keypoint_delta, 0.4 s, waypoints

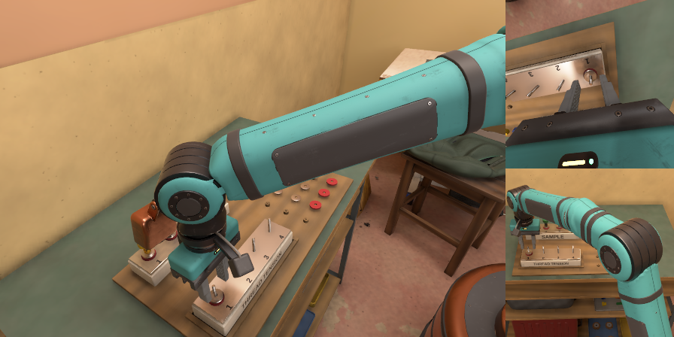R -87 463 301, 0 100 0, -55 0 -83, 37. Camera 1279, -3 59 81, 100 4 0

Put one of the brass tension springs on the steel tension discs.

R548474646504500480496499520
